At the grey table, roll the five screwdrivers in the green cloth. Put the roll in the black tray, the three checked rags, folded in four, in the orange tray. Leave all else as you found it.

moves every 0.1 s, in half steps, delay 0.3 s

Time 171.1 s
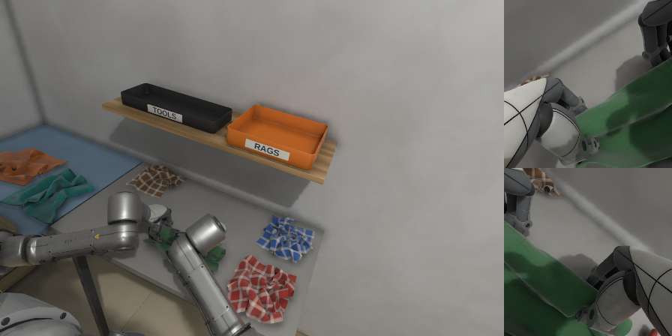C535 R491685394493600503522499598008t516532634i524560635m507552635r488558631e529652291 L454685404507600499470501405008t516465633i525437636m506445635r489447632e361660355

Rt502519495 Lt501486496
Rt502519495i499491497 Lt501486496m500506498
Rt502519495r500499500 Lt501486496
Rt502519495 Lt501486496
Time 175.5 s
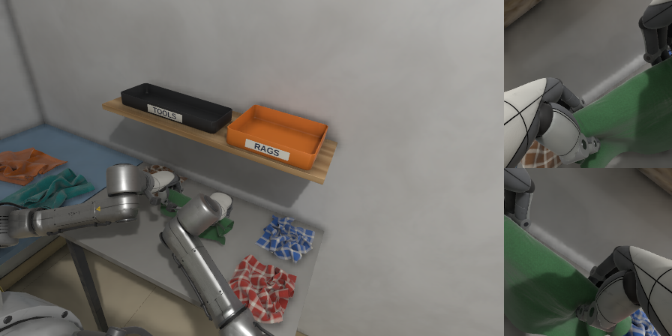C535 R495662406503597526536475590004t516535634i525558635m507552635r488554630e526651298 L460662421516597520457525413006t516465634i525438636m506448636r489448632e360651368

Rt502517495 Lt502482494
Rt501517495 Lt502482495
Rt501517495 Lt502482495
Rt502517495 Lt502482495
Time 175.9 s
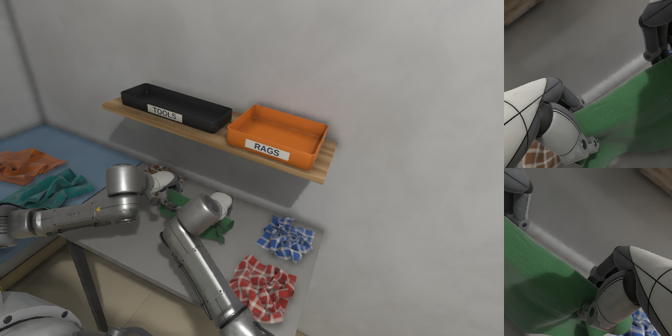C535 R495662406503597525536475590003t516536634i525559635m507552635r488554630e526651298 L460662421516597520457525413006t516465634i526438636m506448636r489448632e360651368

Rt502517495 Lt502481494
Rt502517495 Lt502481494
Rt502517495 Lt502481494
Rt502517495 Lt502481494
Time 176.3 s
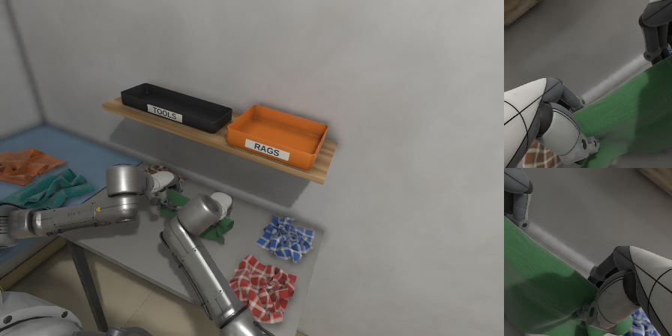C535 R495662406503597525536475590003t516536634i525559635m507552635r488554630e526651298 L460662421516597520457525413006t516466634i526438636m506448636r489448632e360651368

Rt502517495 Lt502481494
Rt502517495 Lt502481494
Rt502517495i498490496 Lt502481494
Rt502517495 Lt502481494
Rt502517495 Lt502481494
Rt502517494 Lt502481494
Rt502517494 Lt502481494
Rt502517495 Lt502481494
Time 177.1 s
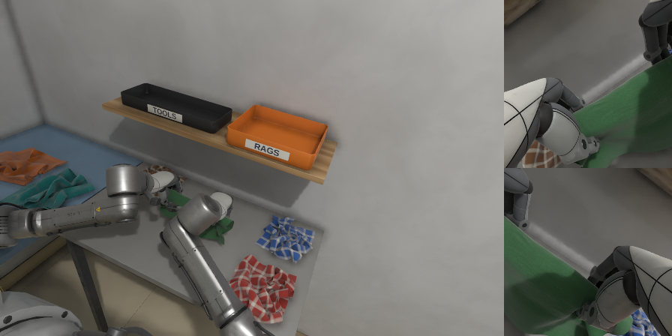C535 R495662406503597525536475590003t516535634i525558635m507552635r488554630e526651298 L460662421516597520457525413006t516465634i526438636m506448636r489448632e360651368

Rt501517495 Lt502481494
Rt501517495 Lt502481494
Rt502517495 Lt502481494
Rt502517495 Lt502481494
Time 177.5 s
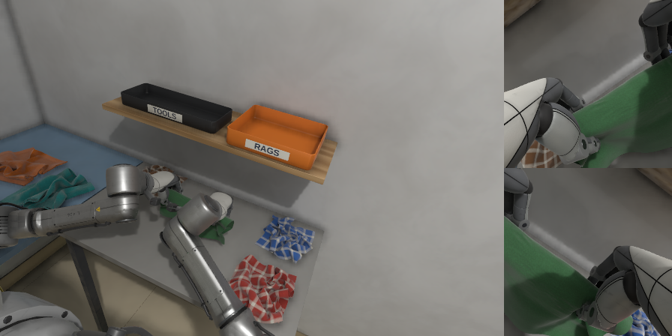C535 R495662406503597525536475590003t516536634i525559635m507552635r488554630e526651298 L460662421516597520457525413006t516465634i526438636m506448636r489448632e360651368

Rt502517495 Lt502481494
Rt502517495 Lt502481494
Rt502517495 Lt502481494
Rt502517494 Lt502481494
Rt502517494 Lt502481494
Rt502517495 Lt502481494
Rt501517495 Lt502481494
Rt501517495 Lt502481494
